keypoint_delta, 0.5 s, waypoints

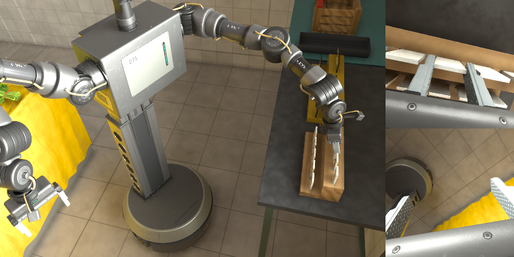R -472 809 443, 0 100 0, -69 0 -73, 110. L 456 1013 797, 29 95 -8, -28 0 -96, 41. Base. Camera 1154, -6 74 67, 100 8 0

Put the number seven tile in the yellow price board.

L499473501502501509496501489 B500500500
